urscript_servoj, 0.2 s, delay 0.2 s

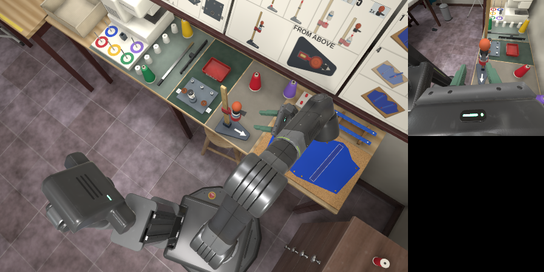R joints -67 31 81 53 92 61, 95 442 317, -83 7 -55, 7 100 2, 46. Torso joints 474. Base. Camera 118 81 1255, -20 25 -95, 94 31 -11
servoj([-1.1765, 0.5434, 1.4061, 0.9170, 1.6028, 1.0594])
rq_move(149)
set_torso([0.474])
set_base([0.000, 0.000, 0.0000])

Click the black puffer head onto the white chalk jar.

halt
